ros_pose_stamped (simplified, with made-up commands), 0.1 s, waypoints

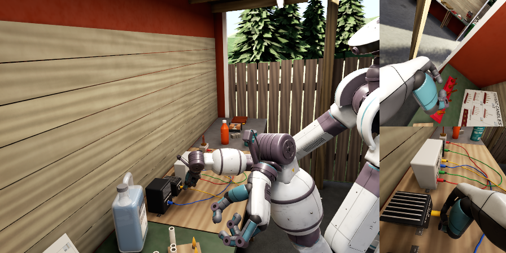R 849 -190 839, 44 16 -88, -18 -95 -26, 0, tips 23 45 134, 28 65 135, 9 56 80. L 485 545 1198, 78 31 -54, 54 -77 34, 10, tips 24 -37 133, 26 -80 135, 9 -54 92. Base. Camera 355 1034 1599, 33 -90 -28, -94 -32 -7
right_pose: {position: {x: 0.8485, y: -0.1903, z: 0.8386}, orientation: {x: -0.963, y: 0.117, z: -0.217, w: 0.110}}
right_gripper: {position: 0.0000}
right_thumb: {thumb_x: 0.0232, thumb_y: 0.0447, thumb_z: 0.1336}
right_index: {index_x: 0.0279, index_y: 0.0646, index_z: 0.1350}
right_middle: {middle_x: 0.0090, middle_y: 0.0555, middle_z: 0.0800}
left_pose: {position: {x: 0.4846, y: 0.5448, z: 1.1978}, orientation: {x: 0.809, y: 0.339, z: 0.480, w: 0.012}}
left_gripper: {position: 0.0100}
left_thumb: {thumb_x: 0.0239, thumb_y: -0.0367, thumb_z: 0.1333}
left_index: {index_x: 0.0259, index_y: -0.0797, index_z: 0.1354}
left_middle: {middle_x: 0.0089, middle_y: -0.0545, middle_z: 0.0923}
base: {forward: 0.0000, left: 0.0000, turn_left: 0.000}

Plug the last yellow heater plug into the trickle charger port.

right_pose: {position: {x: 0.8656, y: -0.1908, z: 0.8366}, orientation: {x: -0.963, y: 0.114, z: -0.217, w: 0.110}}
right_gripper: {position: 0.0005}
right_thumb: {thumb_x: 0.0265, thumb_y: 0.0627, thumb_z: 0.1236}
right_index: {index_x: 0.0316, index_y: 0.0486, index_z: 0.1248}
right_middle: {middle_x: 0.0090, middle_y: 0.0555, middle_z: 0.0790}
left_pose: {position: {x: 0.4861, y: 0.5440, z: 1.1976}, orientation: {x: 0.808, y: 0.339, z: 0.483, w: 0.013}}
left_gripper: {position: 0.0097}
left_thumb: {thumb_x: 0.0239, thumb_y: -0.0364, thumb_z: 0.1337}
left_index: {index_x: 0.0256, index_y: -0.0797, index_z: 0.1353}
left_middle: {middle_x: 0.0089, middle_y: -0.0545, middle_z: 0.0918}
base: {forward: 0.0004, left: 0.0000, turn_left: 0.001}
